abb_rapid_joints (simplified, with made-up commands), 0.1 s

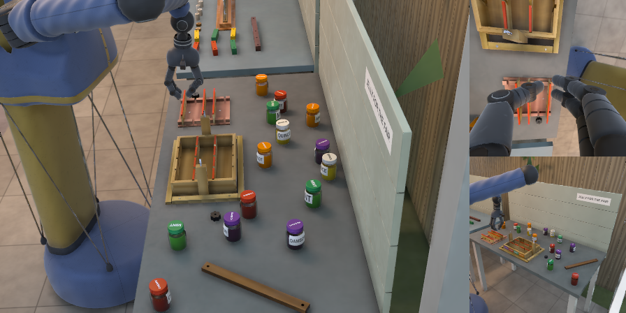R joints 110 23 -108 133 -69 12 3, 486 -21 175, -10 -1 -99, -96 -27 10, 13, tips 0 -19 176, 15 17 178, -15 18 178. Torso joints 695. Base. Camera 1214 -1734 1185, -25 78 -58, 96 27 -6
MoveAbsJ [109.7,23.0,-108.1,132.8,-69.0,12.1,2.6], v10, fine, tool0;
g_MoveTo 13.4;
Set_thumb [0.0,-18.6,176.1];
Set_index [15.2,17.0,177.7];
Set_middle [-15.2,17.7,178.1];
Set_torso [694.7];
Set_base [0.0,0.0,0.0];

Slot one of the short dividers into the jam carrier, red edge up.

MoveAbsJ [108.1,17.2,-107.8,132.9,-67.8,9.8,8.3], v300, fine, tool0;
g_MoveTo 13.2;
Set_thumb [0.0,-18.7,176.1];
Set_index [15.2,17.1,177.7];
Set_middle [-15.2,17.0,178.0];
Set_base [-0.1,0.1,0.0];
